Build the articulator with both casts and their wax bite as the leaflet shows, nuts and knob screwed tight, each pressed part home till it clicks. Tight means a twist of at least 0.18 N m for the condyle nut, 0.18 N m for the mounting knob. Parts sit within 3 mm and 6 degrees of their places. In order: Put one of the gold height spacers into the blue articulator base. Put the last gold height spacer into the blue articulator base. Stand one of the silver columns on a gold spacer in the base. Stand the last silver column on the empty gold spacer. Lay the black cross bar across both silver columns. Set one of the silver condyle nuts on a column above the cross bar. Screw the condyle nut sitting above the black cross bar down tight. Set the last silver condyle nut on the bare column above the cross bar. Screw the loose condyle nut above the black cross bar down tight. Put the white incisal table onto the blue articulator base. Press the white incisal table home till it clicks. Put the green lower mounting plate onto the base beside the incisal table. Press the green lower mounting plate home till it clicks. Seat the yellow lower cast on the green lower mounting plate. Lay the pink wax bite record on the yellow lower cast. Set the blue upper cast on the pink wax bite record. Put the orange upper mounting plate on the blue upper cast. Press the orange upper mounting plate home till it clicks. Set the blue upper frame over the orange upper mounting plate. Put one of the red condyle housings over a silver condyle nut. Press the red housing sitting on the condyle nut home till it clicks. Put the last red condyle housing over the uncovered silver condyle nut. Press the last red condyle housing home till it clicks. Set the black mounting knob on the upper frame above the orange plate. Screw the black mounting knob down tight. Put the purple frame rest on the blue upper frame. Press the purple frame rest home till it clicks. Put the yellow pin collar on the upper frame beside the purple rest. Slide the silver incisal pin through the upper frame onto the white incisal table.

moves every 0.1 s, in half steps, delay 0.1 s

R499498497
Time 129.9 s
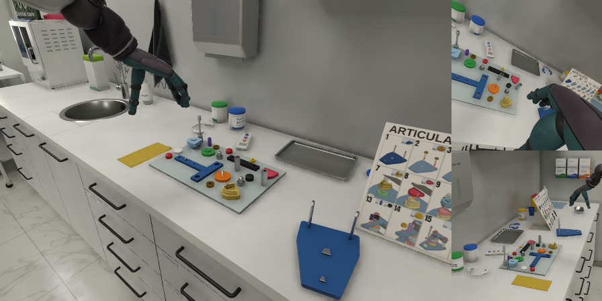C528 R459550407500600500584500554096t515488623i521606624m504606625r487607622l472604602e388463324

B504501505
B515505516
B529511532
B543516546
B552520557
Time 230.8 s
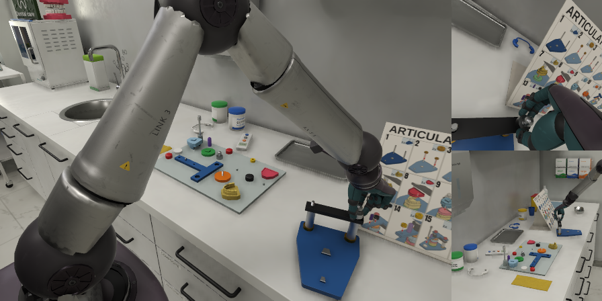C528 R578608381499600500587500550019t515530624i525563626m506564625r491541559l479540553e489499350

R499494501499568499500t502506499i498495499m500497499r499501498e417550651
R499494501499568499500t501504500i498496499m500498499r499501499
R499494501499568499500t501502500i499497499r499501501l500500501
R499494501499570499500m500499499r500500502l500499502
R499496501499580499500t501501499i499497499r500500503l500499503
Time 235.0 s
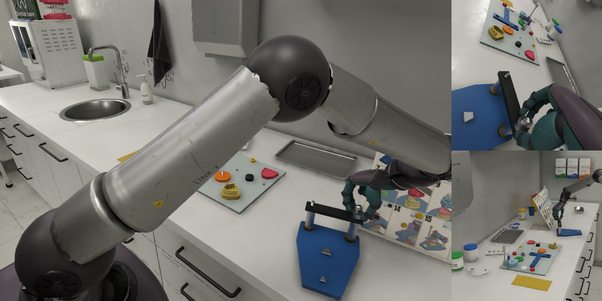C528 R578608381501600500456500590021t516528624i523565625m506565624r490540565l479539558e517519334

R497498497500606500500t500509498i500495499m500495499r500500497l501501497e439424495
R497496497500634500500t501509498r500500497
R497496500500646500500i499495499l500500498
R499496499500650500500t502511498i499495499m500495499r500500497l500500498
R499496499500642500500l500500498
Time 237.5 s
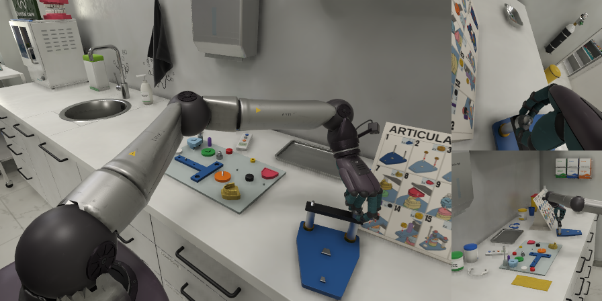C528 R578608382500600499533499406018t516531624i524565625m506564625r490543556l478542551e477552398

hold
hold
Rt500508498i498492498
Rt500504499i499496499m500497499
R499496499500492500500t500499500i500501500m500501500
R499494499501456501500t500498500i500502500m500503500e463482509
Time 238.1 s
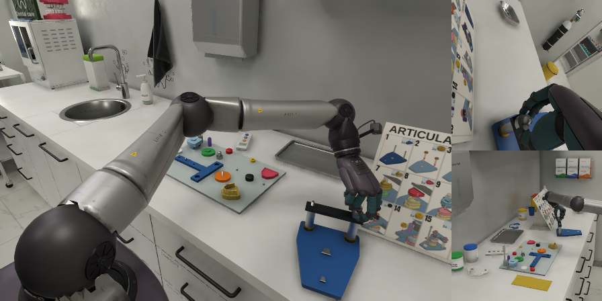C528 R578608382500600499531499405020t516530624i524565625m506565625r490543556l478542551e478552398

R499494499501414501500t500496500i500504500m500504500
R499492499503380500500t500494500i500506500m500506500r500498502l500499501
R499492496501366499500t500494500i500505500m500506500r500499504l500499503e432386483
R498494494500364497500t499496500m500504500r500498507l501497504e463354452
R498496491499366496500m500501500l501499505
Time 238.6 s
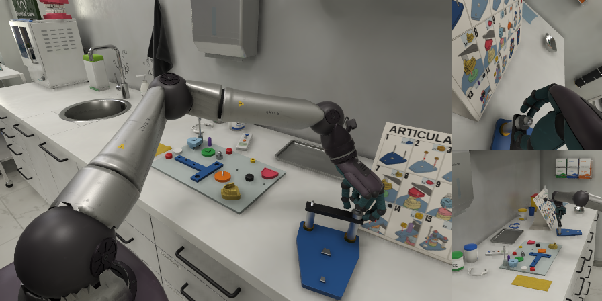C528 R578607382498600501585502447034t516523624i524572625m506573625r490541560l478540554e467537397

R499496493499372496500t499499501r500500504
R499496493499380496500r500500502l500500503
R499494496500386497500r500500502
R500490500502392496500l500500502
R501488501502390496500r500500502l500500502e604422301
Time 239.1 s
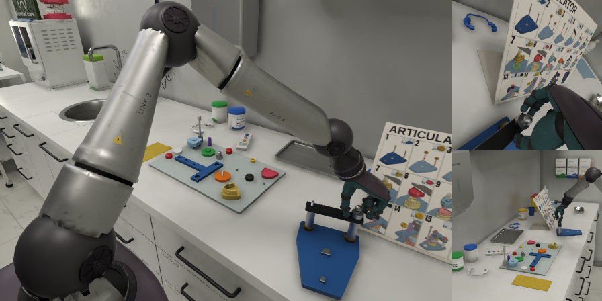C528 R577608381498600499597502524035t515522625i524572625m506572625r490541565l479539558e481504366

R501486501503386495500r500499501e597460323
R503490500504380496500
R503492500504372496500
R503496500504364499500t500506500i500495500m500495500
R501498499504358499500
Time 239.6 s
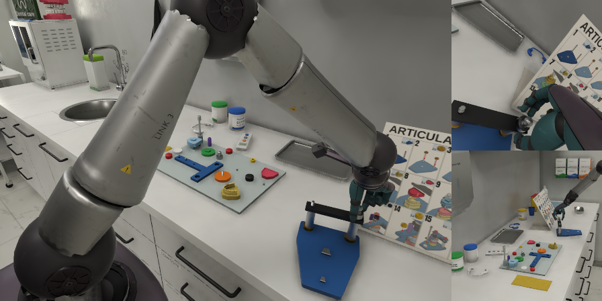C528 R578607382500600498550501587033t515523625i524571625m506571625r490540566l478539560e499502340

R502502496504354502500t500506500i500495500m500495500
R499502493504354502500t500501500i500495500m500495500e596596485
R499502493503364503500t500505499i499499500m500499500
R499502493501402501500t500510497i499498499m500498499r500501498l501500498
R496502493500454503500t501514496i499497499m500497498r500500497l501500497
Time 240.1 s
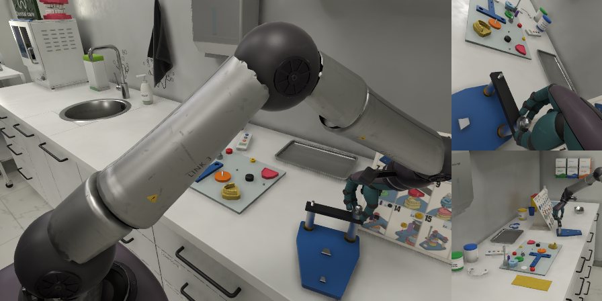C528 R578608382501600500463500593023t516527625i523565625m506565625r490540565l479539559e515517336

R496500493501524501500r500500497
R495498497501582501500t500512497i500495499m500496499r500500497l501500497
R496498498500622500500r500500497
R496498498499642501500i499495499r500500497l500500498e413410513
R497498500499650501500t502511497r500500497l500500498
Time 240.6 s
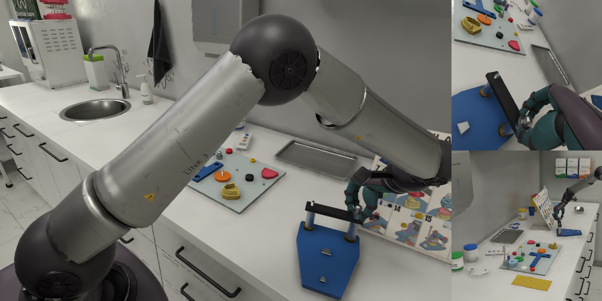C528 R578608381500600500506500600019t515530624i524564625m506564625r491540561l479539555e508509335

R497496500500648500500l500500498
R497496500500636500500t503512497i499496499r500501497l500501498
R497496500500620497500
R497496500500600497500
R499496501500586497500r499501499l500501499
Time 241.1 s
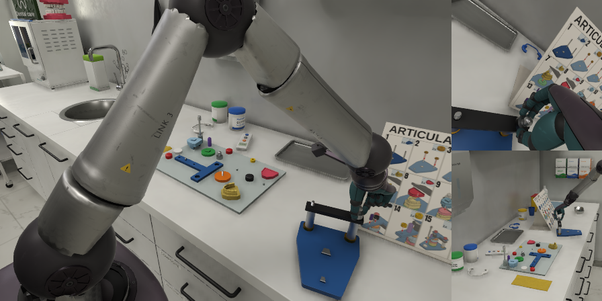C528 R578608381500600500580501560019t515531624i524564625m506564625r491541557l479540552e492499346

R499496501500578497500
R500496500499572499500
R500496500499570499500t504510497m500495498r500501499l500501499
R500496500499570499500e417584651
R499496501499570499500
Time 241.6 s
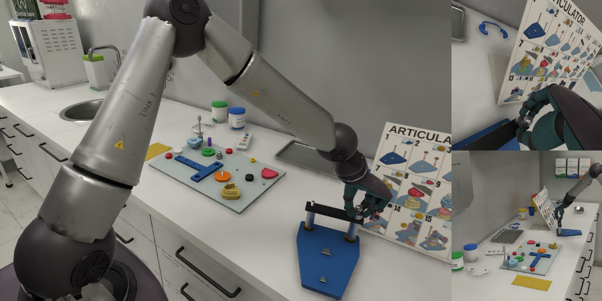C528 R578608381499600500599501515019t516531624i524565625m506564624r490542556l478542551e478506371

R499496501499574499500
R499496501499584499500
R499496501499598499500
R499498501499618499500
R499498501499634499500e513672569
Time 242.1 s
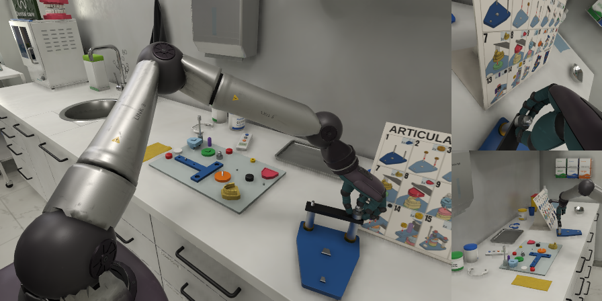C528 R578608381499600500594501466019t517531624i524565625m506564624r490542556l478542551e468526391

R499498501499646499500
R499498501497640500500t501510497i499494498r500501500
R499498499497604500500
hold
hold
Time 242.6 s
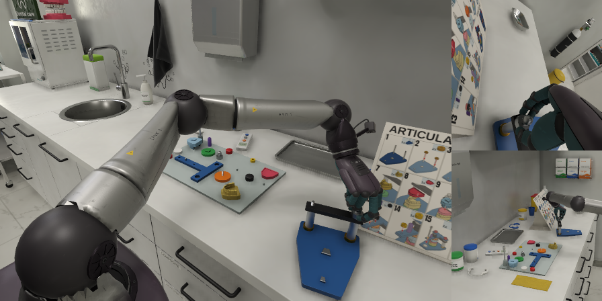C528 R578608382500600500534500406018t517532624i524566625m506565625r490543556l478542551e477552398

hold
hold
Rt500509498i498493498
Rt500506499i499495499m500497499
Rt500502500i500499500m500499500
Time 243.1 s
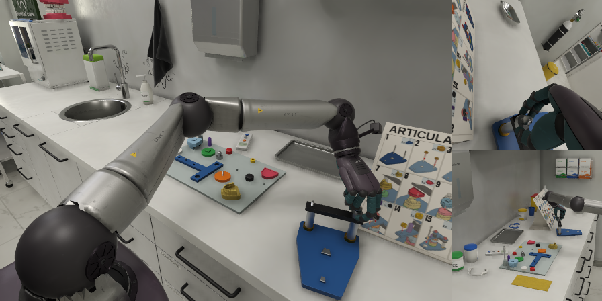C528 R578608382500600499531500405019t517531624i524566625m506565625r490543556l478542551e478553398

R499496499500490500500t500499500i500501500m500501500
R499496499500454500500t500497500i500503500m500504500e460486512
R500494497500412500500t500494500i500505500m500506500
R500494497500378500500t499493500i500506500m500506500r500499502l500499501
R499492496500364500500t498494500i500503500r500498506l501498505e435382480
